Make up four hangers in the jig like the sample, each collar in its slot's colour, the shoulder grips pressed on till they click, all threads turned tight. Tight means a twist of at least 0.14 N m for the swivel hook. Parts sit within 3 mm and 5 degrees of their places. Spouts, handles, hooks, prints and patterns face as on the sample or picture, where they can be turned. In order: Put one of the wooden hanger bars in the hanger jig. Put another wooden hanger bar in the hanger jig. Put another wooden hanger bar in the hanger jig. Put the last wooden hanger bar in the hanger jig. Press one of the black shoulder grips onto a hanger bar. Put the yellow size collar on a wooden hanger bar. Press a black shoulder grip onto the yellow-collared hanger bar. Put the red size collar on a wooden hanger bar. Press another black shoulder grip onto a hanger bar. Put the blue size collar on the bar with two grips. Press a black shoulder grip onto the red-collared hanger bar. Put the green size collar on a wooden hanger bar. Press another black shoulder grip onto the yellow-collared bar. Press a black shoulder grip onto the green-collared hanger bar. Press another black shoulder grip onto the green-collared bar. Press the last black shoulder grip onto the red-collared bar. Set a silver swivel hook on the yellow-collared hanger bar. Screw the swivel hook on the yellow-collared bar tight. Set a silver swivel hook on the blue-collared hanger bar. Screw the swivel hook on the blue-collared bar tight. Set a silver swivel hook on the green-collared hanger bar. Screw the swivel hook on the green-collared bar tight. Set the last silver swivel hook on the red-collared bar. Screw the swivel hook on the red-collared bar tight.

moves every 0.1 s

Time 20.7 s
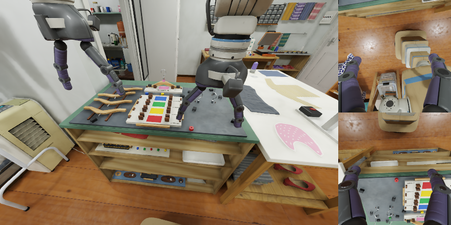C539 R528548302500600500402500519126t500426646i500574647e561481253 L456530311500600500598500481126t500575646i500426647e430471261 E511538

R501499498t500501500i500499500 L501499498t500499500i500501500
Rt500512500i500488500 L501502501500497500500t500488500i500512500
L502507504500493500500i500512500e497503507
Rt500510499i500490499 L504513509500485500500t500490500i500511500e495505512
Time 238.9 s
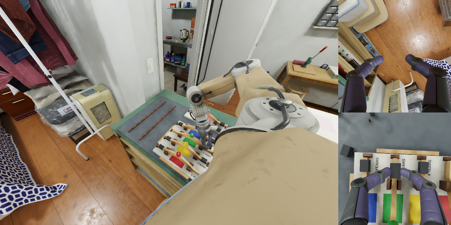C543 R558638331535590474442499419014t500486645i500516646e575544347 L394604239500600500409500458041t500529646i500471646e386518189 E452543

R502504498497501501500
R503509498495502503500
R505513497
R505514495
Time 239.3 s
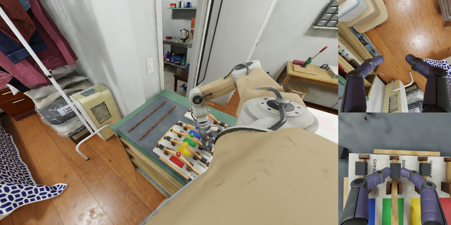C543 R559643330532589469440494420014t500486645i500516646e576545346 L394604240500600500409500458041t500529646i500471646e386518189 E452543

R503512495
R501508497500500500500
hold
R500500499
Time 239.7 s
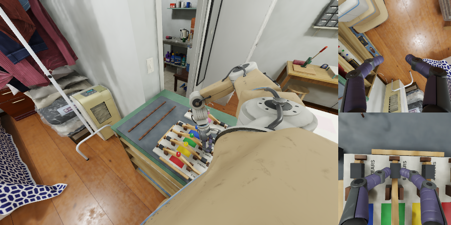C543 R560646330533589469440494420014t500486645i500516646e575547347 L394604239500600500409500458041t500529646i500471646e386518189 E452543

hold
hold
R500501498t500530483i500456470
R501504498t500530482i500455469
R501507498
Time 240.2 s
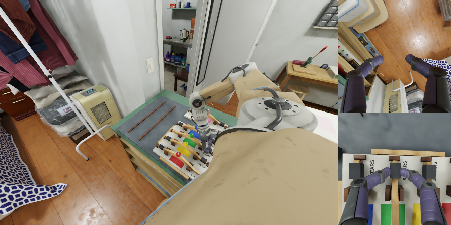C543 R560647330532589469440494420014t500486645i500516646e575547347 L394604240500600500409500458041t500529646i500471646e386518189 E452543

R501508498
R501510498
R502511497
hold
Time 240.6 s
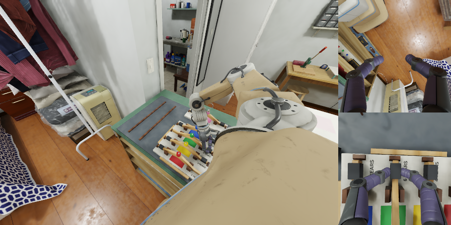C543 R561648330533589469440494420013t500486644i500516645e574548348 L394604240500600500409500458041t500529646i500471646e387518190 E452543

hold
hold
R501506498t500516493i500475489
R501503499t500499500i500499500
R501499499t500498500i500501500
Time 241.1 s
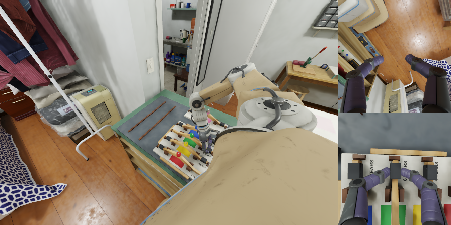C543 R560648330533589469440494420016t500485644i500518645e574548347 L394604240500600500409500458041t500529646i500471646e386518190 E452543

R500496499t500496500i500503500
R500496499t500492501i500506501
Rt500490502i500508501
Rt500493502i500506501
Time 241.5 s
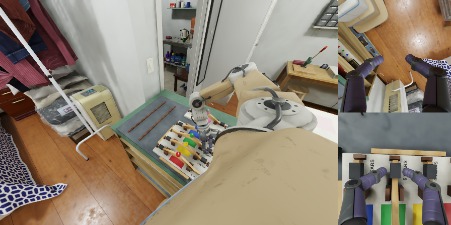C543 R560647330532589469440494420032t500475645i500524646e575548347 L394603240500600500409500458041t500529646i500471646e386518189 E452543

Rt500497501
R500497499t500499500
R498492501
R498486504501501501500
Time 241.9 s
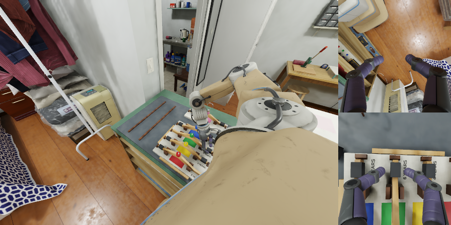C543 R560645330532589469440494420036t500474646i500526647e575547347 L394604240500600500409500458041t500529646i500471646e386518189 E452543

R510479514506504504500
R526475525512508507500
R542481530516512511500
R550492528517513513500
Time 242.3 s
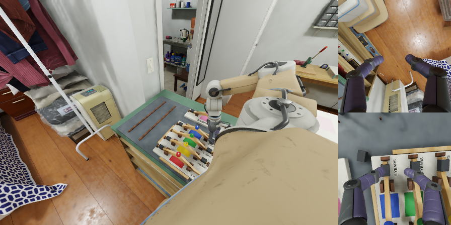C543 R571638341517597481431499428036t500474646i500526647e594542336 L394604239500600500409500458041t500529646i500471646e386518189 E452543

R553500528517514513500
R549504525515513512500
R537507519512509509500
R523509511508505505500
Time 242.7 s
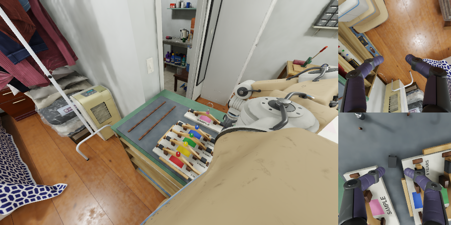C543 R588641351501600498420499439036t500473646i500526647e610539317 L394604240500600500409500458041t500529646i500471646e386518190 E452543

R510506505
hold
hold
R500499498
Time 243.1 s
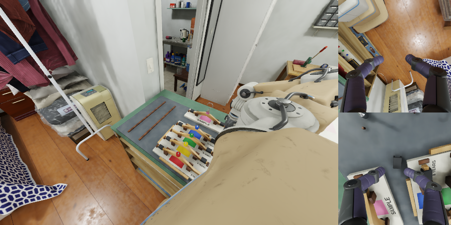C543 R589642352500600500420500440036t500473646i500526647e611539315 L394604240500600500409500458041t500529646i500471646e386518190 E452543

R500500498
R500504498t500505499i500491498
R500509498t500502500i500498500
R500514498500501501500t500508498i500488496
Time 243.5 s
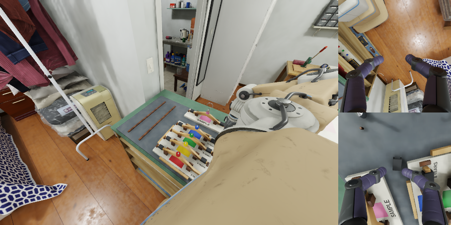C543 R589645352500600500420500440029t500476645i500522646e611539316 L394604240500600500409500458041t500529646i500471646e386518190 E452543

R500516498t500499501i500502501
R500513498t500498501
R500508499501500500500
R502503500
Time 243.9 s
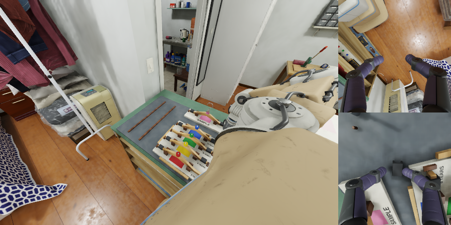C543 R589651352500600500419500441030t500476646i500523647e609541319 L394604240500600500409500458041t500529646i500471646e386518190 E452543

R504500501
R506499503
R507498504
R507498504
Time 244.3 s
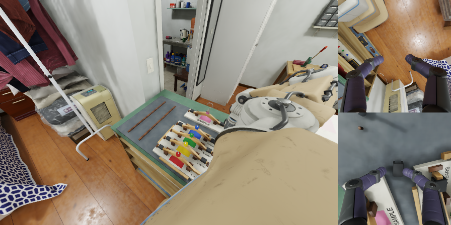C543 R592651354500600500419500441031t500476646i500523647e609541319 L394604240500600500409500458041t500529646i500471646e386518190 E452543

R505499503
R502501500
R499503497
R497504496
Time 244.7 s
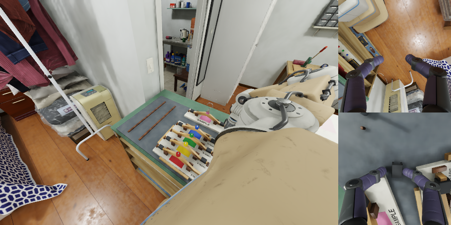C543 R592652354500600500419500441031t500476646i500523647e608541320 L394604240500600500409500458041t500529646i500471646e386518190 E452543

R497504496
hold
R499499498
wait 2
R500499499t500506500i500494500
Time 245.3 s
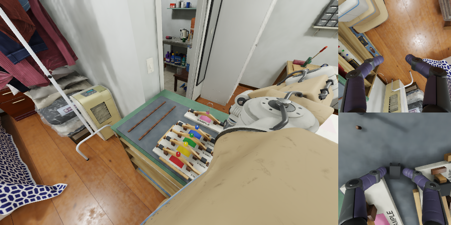C543 R592653353500600500419500441031t500476646i500523647e608541321 L394604240500600500409500458041t500529646i500471646e386518190 E452543

R500500499t500503500i500495499
Rt500514495i500479492
Rt500505500i500495500
Rt500500501i500500501
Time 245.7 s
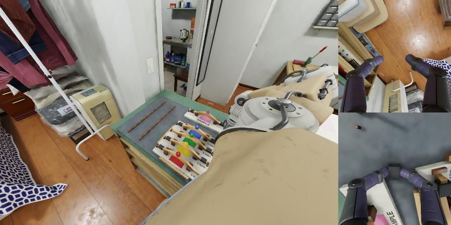C543 R592653353500600500419500441017t500482645i500516645e608541321 L394604240500600500409500458041t500529646i500471646e386518190 E452543

Rt500513495i500481492
Rt500525486i500464478
Rt500531481i500458470
R500497499t500530483
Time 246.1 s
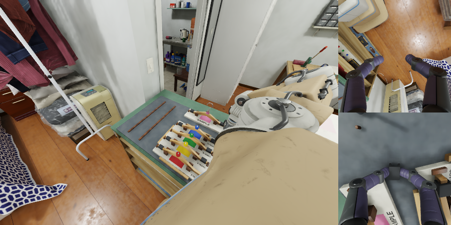C543 R592653353500600500419500441014t500484644i500515645e608541321 L394604240500600500409500458041t500529646i500471646e386518190 E452543

R500491499t500530483i500457471e504501493
R498482498501500502500
R490466499504498507500
R479453500506497512500
